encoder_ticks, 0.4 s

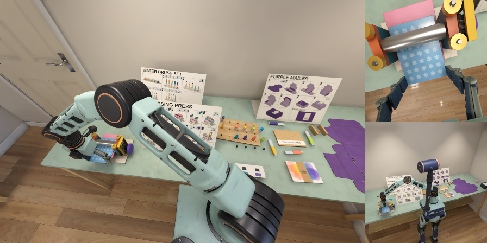R joints -58 63 28 69 -31 55 90, 210 597 84, 0 0 -100, 1 -100 0, 99. Torso joints 427. Base. Head 6 53. Camera -6 143 755, 60 6 -80, 11 -99 0
1390,2764,2372,2834,1692,2676,3075,99,427,0,0,2048,2117,2652

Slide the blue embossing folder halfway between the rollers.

1397,2766,2369,2828,1691,2676,3065,91,427,0,0,2048,2117,2652
